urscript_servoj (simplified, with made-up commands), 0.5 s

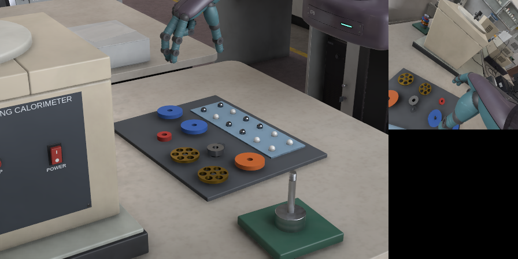R joints -28 24 -35 129 -64 -14 68, 476 2 216, 0 0 -100, 100 0 0, 96, tips 15 -10 124, 24 101 125, 6 104 125, -10 40 67, -21 39 61. Torso joints 727. Base. Camera 1063 1104 631, -42 -80 -43, -88 47 -1
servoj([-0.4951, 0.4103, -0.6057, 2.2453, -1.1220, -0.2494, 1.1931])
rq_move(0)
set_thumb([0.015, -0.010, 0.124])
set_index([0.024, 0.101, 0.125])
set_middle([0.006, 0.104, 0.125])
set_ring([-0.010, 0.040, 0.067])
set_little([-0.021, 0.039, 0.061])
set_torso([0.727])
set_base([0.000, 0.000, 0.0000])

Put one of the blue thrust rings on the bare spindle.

servoj([-0.4361, 0.7749, -0.6993, 2.2682, -0.7942, -0.6596, 0.8724])
rq_move(77)
set_thumb([0.015, 0.007, 0.124])
set_index([0.024, 0.088, 0.126])
set_middle([0.006, 0.089, 0.125])
set_ring([-0.010, 0.040, 0.066])
set_little([-0.021, 0.039, 0.060])
